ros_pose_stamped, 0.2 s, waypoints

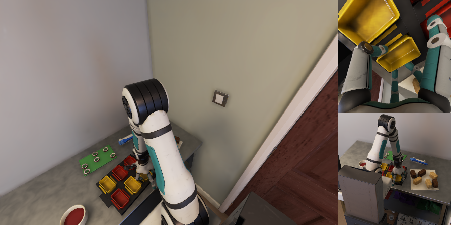R 405 -79 42, 5 -3 -100, 12 -99 3, 60, tips 0 -38 146, 98 -32 140, 21 31 147, -22 31 146, -98 -32 141. Base. Camera 2 125 866, 55 -56 -62, -71 -70 0
pose: {position: {x: 0.4053, y: -0.0785, z: 0.0416}, orientation: {x: 0.998, y: 0.058, z: 0.027, w: 0.015}}
gripper: {position: 0.0596}
thumb: {thumb_x: 0.0000, thumb_y: -0.0380, thumb_z: 0.1463}
index: {index_x: 0.0977, index_y: -0.0315, index_z: 0.1401}
middle: {middle_x: 0.0211, middle_y: 0.0309, middle_z: 0.1467}
ring: {ring_x: -0.0219, ring_y: 0.0311, ring_z: 0.1462}
little: {little_x: -0.0975, little_y: -0.0316, little_z: 0.1410}
base: {forward: 0.0000, left: 0.0000, turn_left: 0.000}

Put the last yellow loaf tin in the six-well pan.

pose: {position: {x: 0.4055, y: -0.0788, z: 0.0428}, orientation: {x: 0.998, y: 0.058, z: 0.026, w: 0.015}}
gripper: {position: 0.0627}
thumb: {thumb_x: 0.0000, thumb_y: -0.0405, thumb_z: 0.1465}
middle: {middle_x: 0.0221, middle_y: 0.0319, middle_z: 0.1467}
ring: {ring_x: -0.0229, ring_y: 0.0320, ring_z: 0.1462}
little: {little_x: -0.0975, little_y: -0.0316, little_z: 0.1411}
base: {forward: 0.0000, left: 0.0001, turn_left: 0.000}
